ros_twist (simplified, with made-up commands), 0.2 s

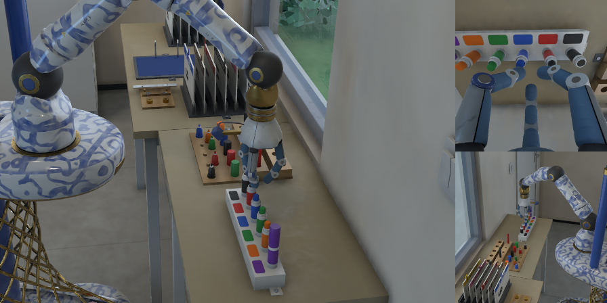R 583 -60 127, 0 0 -100, 14 99 0, 21, tips 0 -17 146, 16 9 147, -17 10 147. Base. Camera 758 -1243 867, -18 85 -49, 98 22 3

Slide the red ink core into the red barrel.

twist: {linear: {x: -0.027, y: 0.208, z: 0.054}, angular: {x: 0.00, y: 0.00, z: 0.00}}
gripper: {position: 0.030}
thumb: {thumb_x: 0.000, thumb_y: -0.005, thumb_z: 0.000}
index: {index_x: 0.000, index_y: 0.000, index_z: 0.000}
middle: {middle_x: 0.005, middle_y: 0.000, middle_z: 0.000}
cmd_vel: {linear: {x: 0.000, y: 0.000}, angular: {z: 0.00}}
